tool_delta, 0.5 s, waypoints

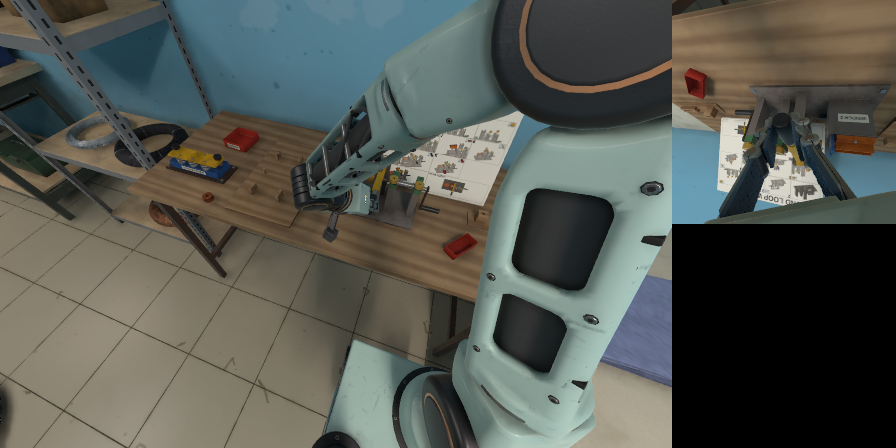R 87 499 431, 46 74 49, -89 34 31, 21. Base. Camera 641, 0 80 60, 100 0 0

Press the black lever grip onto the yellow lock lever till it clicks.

R489500508500500500479 B500500500
